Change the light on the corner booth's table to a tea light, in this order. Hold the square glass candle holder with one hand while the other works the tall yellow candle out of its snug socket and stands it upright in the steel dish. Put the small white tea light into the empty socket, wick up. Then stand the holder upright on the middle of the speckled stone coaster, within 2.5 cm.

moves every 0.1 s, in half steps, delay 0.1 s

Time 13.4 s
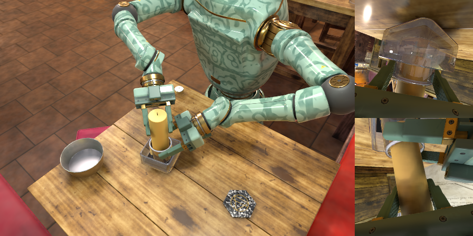C546 R485640367514551415599500516049e451609481 L481660371411538475527499404067e592607367

R501450507
R501450507
R501450507
R499448506
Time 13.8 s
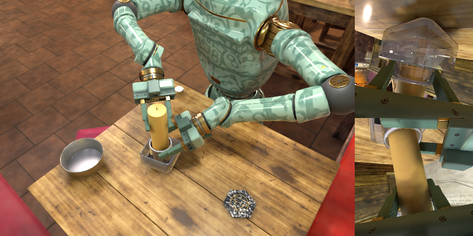C546 R485635367514551415599500516049e451607481 L480660371411538475527499404067e592607367

R499448506
R499454506
R499488506
hold
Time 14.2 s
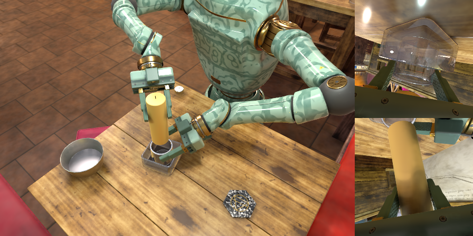C546 R485626367514550414599500517049e451602482 L481663371412541475527500404068e591608366

hold
hold
R482500501500506500500
R461500500500512500500
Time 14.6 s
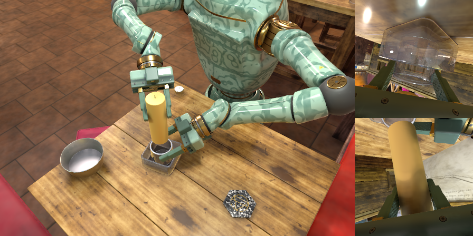C546 R485626367514550415599500516049e451602482 L481663371412541475527500404067e591608366

R435500500500516500500e489516506
R415500500499522502500e487514510
R400504500499528502500e488510508
R395502500499528502500e491504505
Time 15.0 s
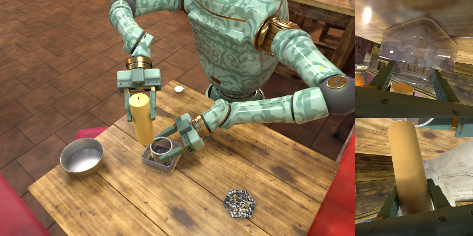C546 R468627367501550413600500501049e448605484 L481663371412540475527500404067e591608366

R395506500500528500500e495504502
R393508501498528499500e497504501
R394510502500528500500e501508492
R394510502499528502500e505510489
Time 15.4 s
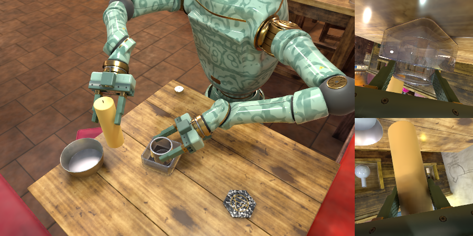C546 R448629366485550415599500483049e447605485 L481663371412540475527500404067e591608366

R401520502499528502500e509516484
R410530502499526502500e512522481
R441552500500516500500e510532482
R471566501500508500500e505540489
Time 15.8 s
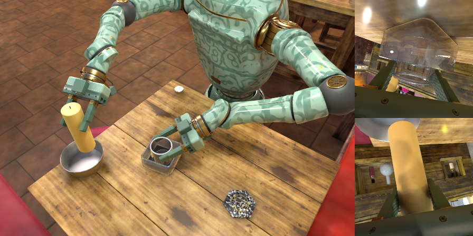C546 R425634366468550419593501463049e449609483 L481663371412540475527500404067e591608366

R493562501e503536493
R501546503e500518500
R503532503e497510501
R501522503
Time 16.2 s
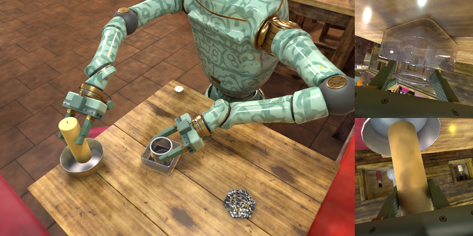C546 R421647366465550421592501460049e450616482 L481663371412540475527500404067e591608366

R502510501
R502514496500500500523
hold
hold
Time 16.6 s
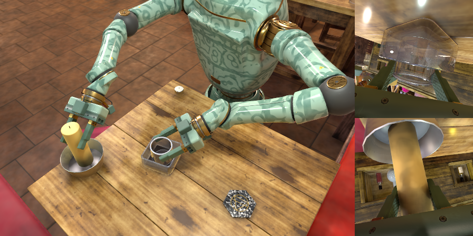C546 R421652366465550421592501460051e450618481 L481663371412540475527500404067e591608366

hold
hold
hold
hold
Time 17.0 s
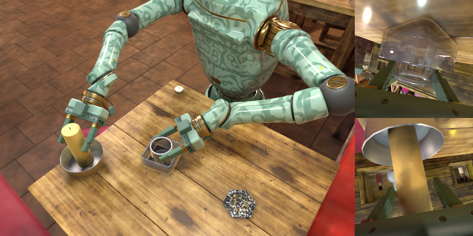C546 R421652366465550421592500460072e451619481 L481663371412540475527500404067e591608366

R506486511
R511472525
R519458541503500499500
R531458553507498499500
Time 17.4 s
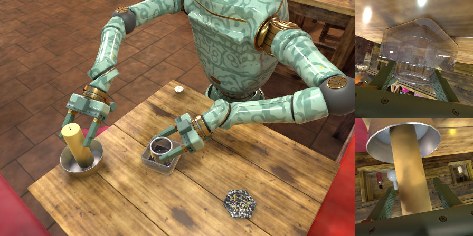C546 R423648369465550421592501460072e448616484 L481663371412540475527500404067e591608366

R549480567516492498500
R563508576524488495500
R570522579531486494500
R573528578533486495500
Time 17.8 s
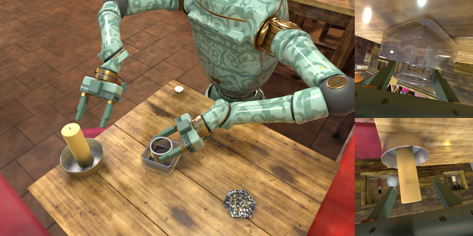C546 R434646384471560426594504466072e440607495 L481663371412540475527500404067e591608366

R574530580533486495500
R572530580534486493497
R574528580534486493500
R574526580533486495500
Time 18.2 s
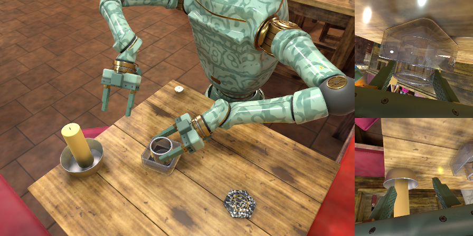C546 R451653403481579442597507478069e437598502 L481663371412540475527500404067e591608366

R573524582533486495500
R573524582532486492497
R575524583532486492500
R574520580531486494497
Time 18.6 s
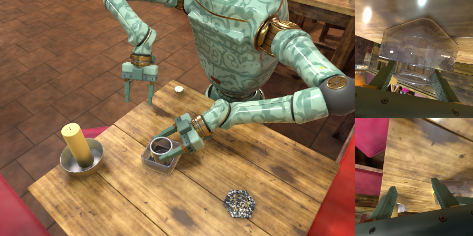C546 R465658418489590457599507489066e437594504 L481663371412540475527500404067e591608366

R576520581531486494500
R575518583531486494497
R574516580530486496500
R576516581530488496497
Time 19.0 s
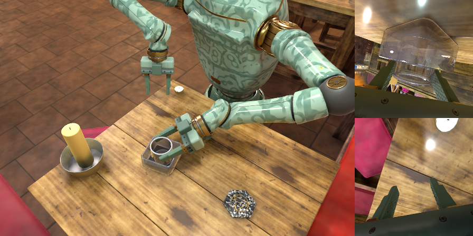C546 R482663438496598479600505501060e439590502 L481663371412540475527500404067e591608366

R571514577528488495500
R564512569527490494500
R550510555519492495500
R534506537512494497500e504512486
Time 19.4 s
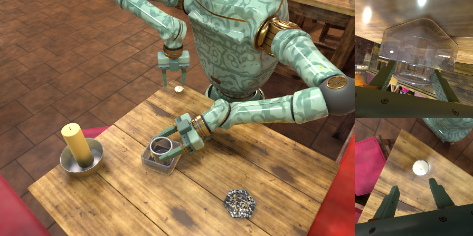C546 R495665452499600497600501509057e442590498 L481663371412540475527500404067e591608366

R516502518507496499500
hold
hold
R501510503
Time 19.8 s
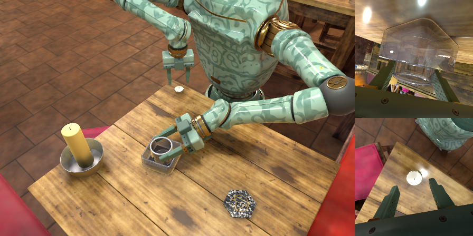C546 R497666455500600500599500511057e442591497 L481663371412540475527500404067e591608366

R503524503
R502532501
R502536501
R501532503
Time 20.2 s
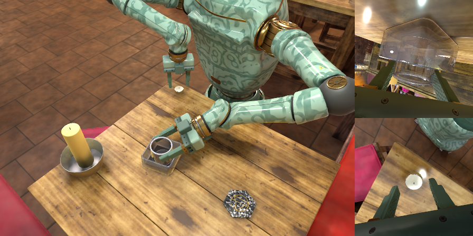C546 R497671455500600500599500511057e442593496 L481663371412540475527500404067e591608366

R501524503
R502512501
hold
hold
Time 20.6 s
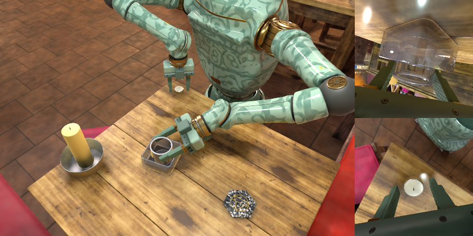C546 R498676455500600500599500511057e442597494 L481663371412540475527500404067e591608366

R499498502500500500497
R499498502500500500496
R502500501500500500497
R502500501
R502498501500500500497
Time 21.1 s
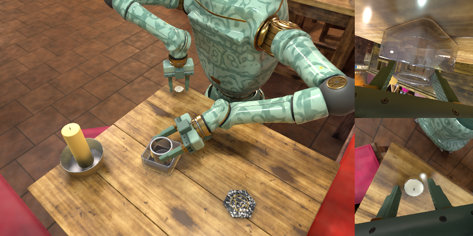C546 R498676455500600500599500511051e442597494 L481663371412540475527500404067e591608366

R499498502
R499498502500500500497
hold
R502500501500500500497
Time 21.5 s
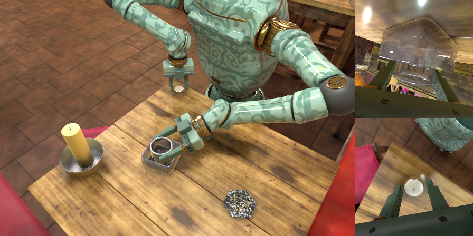C546 R497676455500600500599500511045e442597495 L481663371412540475527500404067e591608366

hold
R502500501500500500497
hold
R500498500500500500497
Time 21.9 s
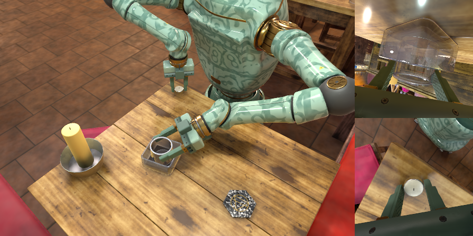C546 R497676455500600500599500511039e442597494 L481663371412540475527500404067e591608366

hold
R501498503500500500497
hold
hold
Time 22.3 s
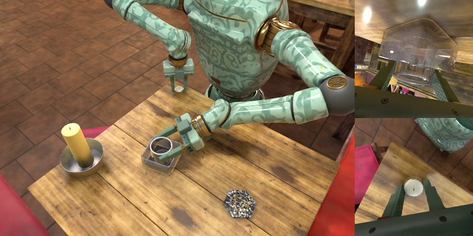C546 R497676455500600501599500511036e442597494 L481663371412540475527500404067e591608366

R500500500
hold
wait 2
R501480498498500499500 L503482499496500498500
R500460489496500500500 L503466497493500497500
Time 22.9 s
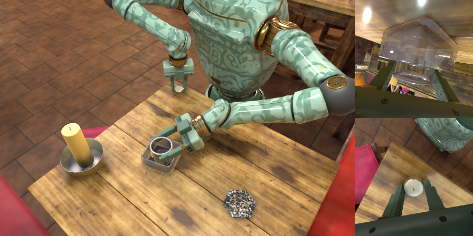C546 R497676455500600500599500511036e442597494 L481663371412541475527499404067e591608366

R498454464484500497500 L505456493482500496500
R498456436472498494500 L508460491474500495500
R493464421466498494500 L509472489468502493500
R493472416464498493500 L512480488466502494500
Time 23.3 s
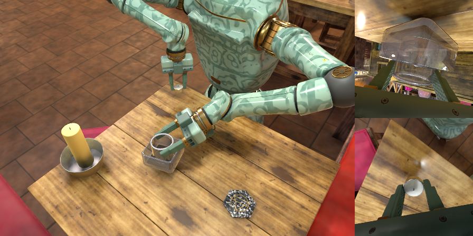C546 R496666442504598483599498512036e441593497 L482656368414541468526481405067e592601367

R494476414462498492500 L512486488466502494500
R495476417462498492500 L512488488466500492500
R495476417462496492500 L511488490465500491500
R495474417461498494500 L511486490464502493500
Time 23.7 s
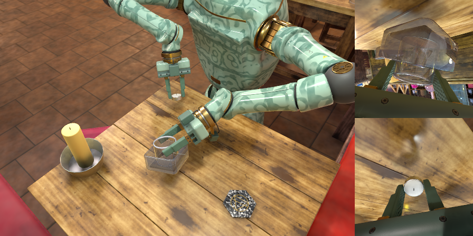C546 R495660424510590457599496515036e439598498 L485654365417536458524455414067e591599368

R494474419459498493500 L511486490466502494500
R496474420460498491500 L514488489466502492500
R493474421462498492500 L511488490465502491500
R496472420462498492500 L511486490465500491500
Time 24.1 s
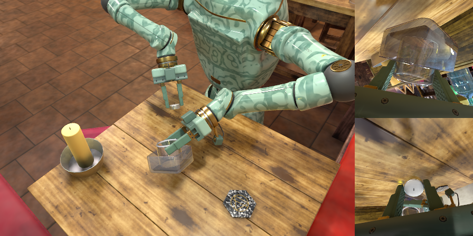C546 R494656408515576436598495517036e439604497 L487652363418531452519436426067e591598368

R496472420459498493500 L511488490465500491500
R495472421459498493500 L510486491464502493500
R494472419460498491500 L512486492464502493500
R495470417462498492500 L513486490466502492500
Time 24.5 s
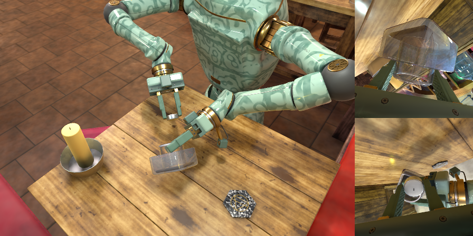C546 R492649388521551416598494521036e440617493 L490650360420521444514416448067e590598368

R499476417466498494500 L511488490466502492500
R502484420470498493500 L510488491470500493500
R506496437482498496500 L509490495476500494500
R510506458492500499500 L506490496484500497500
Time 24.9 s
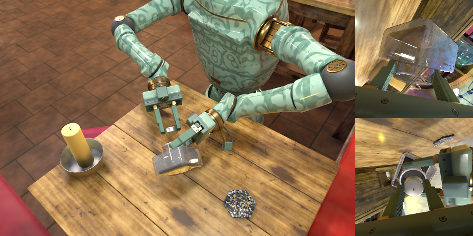C546 R492646372524533409597495523036e445626488 L492649358420515441509407465067e590598368

R509504480
L502496501496500500500
L501496503
hold
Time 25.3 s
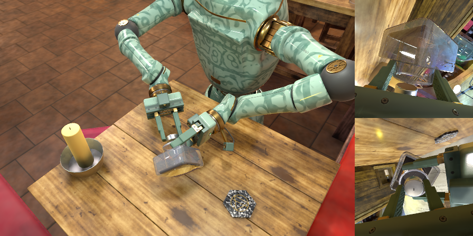C546 R493647368524531408597495523036e449628484 L492648358420513441508405470067e590598368

hold
hold
L501494503
L503492503496500500500
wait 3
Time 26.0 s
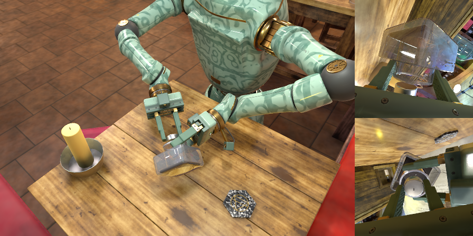C546 R493647368524531408597495523036e449628484 L492648358420512441507405470067e590598368

R503502493504498502500
R505504483505496502500
R506506481508496501500
R507506484506496501500
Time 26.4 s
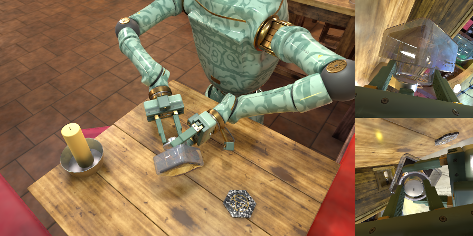C546 R494648365525535410597494525036e451623481 L492648358420512441508405470067e590598368

R504500491
R501498498502500501509
hold
R499498502
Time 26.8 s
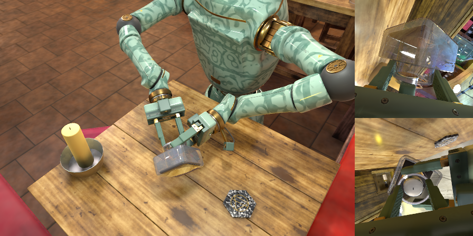C546 R494649363526537411596494526045e452621479 L492648357421512440508405470067e590598368

hold
hold
hold
R496492518
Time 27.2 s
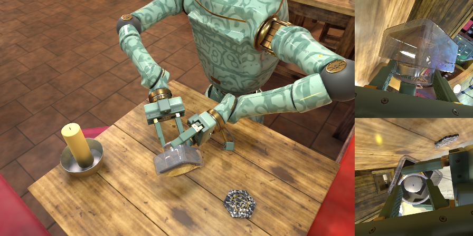C546 R494649363526537411596494526045e452621479 L492648358420512441508405470067e590598368

R492486534
R488482547
R487478555
R486478562
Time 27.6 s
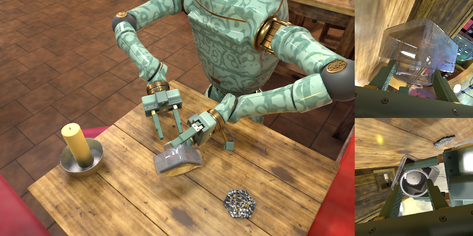C546 R492646371526537411596495526045e448621484 L492648358420512441507405470067e590598368

R487478560
R489482550
R492486538
R497490521
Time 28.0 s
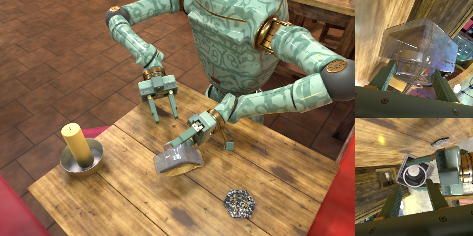C546 R489642383526537411596495526045e439619495 L492648358420512441508405470067e590598368

hold
hold
hold
R501498503 L506494496503498503500
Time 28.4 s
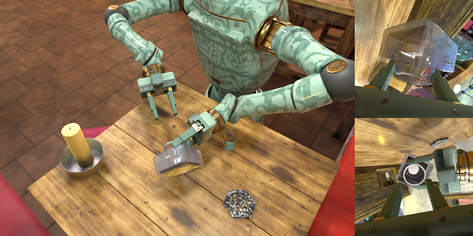C546 R489641384526537411596495526045e438619496 L492648358420512441508405470067e590598368

L514492489510496507500
L522488479518494510500e538500508
L529486473522492514500e551504507
L535486470528490517500e563512510
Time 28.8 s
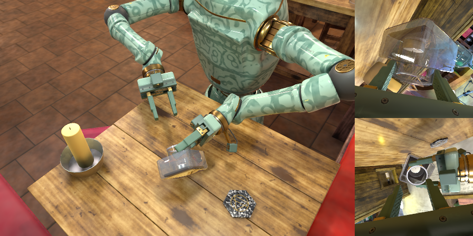C546 R489641384526537411596495526045e438619496 L495647354422515440514410460067e594598368

L538488469530490517500e566518514
L537490470530490517500
L536490472528490517500
L539490471529490515500
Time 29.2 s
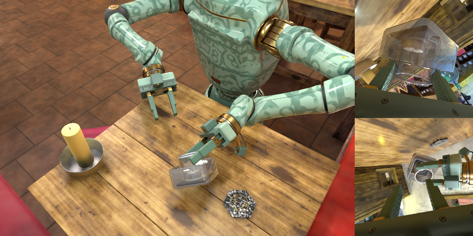C546 R488641384526537411596494526045e438619496 L504646346424521438530426439067e611604372

L543492471530490515500
L542492475530490517500
L544496475530490517500
L545496478530490517500
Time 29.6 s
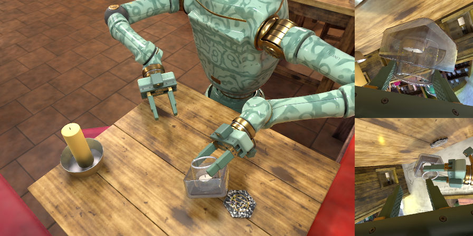C546 R489641384526537411596495526045e438619496 L512645341426526439541445427067e622612377

L548498480530490517500
L551502483528490517500
L553506484530490515500
L556508483530490515500
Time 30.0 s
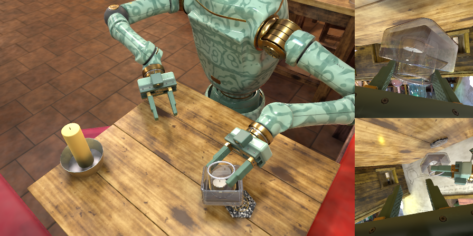C546 R489641384526537411596495526045e438619496 L523647336427532440552469420067e632630386

L556512483530490515500
L548524484527490514500
L541536487521492511500
L522544494510496507500
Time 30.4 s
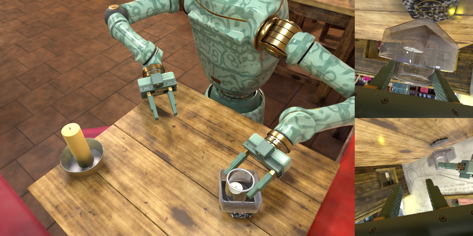C546 R489641384526537411596495526045e438619496 L534652332427538443559493420067e639637394

L508542501503498503500
L501530503
L501520503
hold
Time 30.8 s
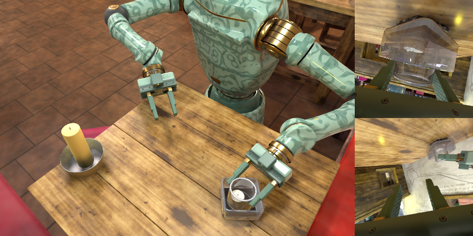C546 R489641384526537411596495526045e438619496 L536661331427538443561498421067e640641398

L501506503503500499519
hold
hold
L501500503
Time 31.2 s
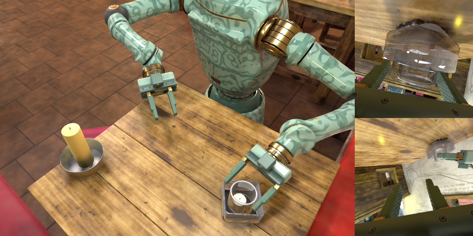C546 R489641384526537411596495526045e438619496 L536662331427539444561498420086e639641397

hold
hold
L509490508
L519478517
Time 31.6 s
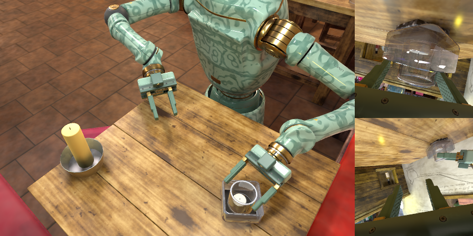C546 R489641384526537411596495526045e438619496 L536662332427538443561498421086e639641398

L529460524
L535446529
L537438529
L534438526
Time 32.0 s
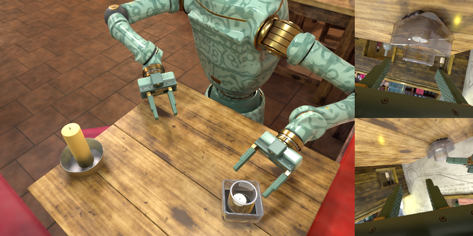C546 R489641384526537411596495526045e438619496 L543652337427539443561498421086e644639403

L524452519
L516468514
L508482506
hold
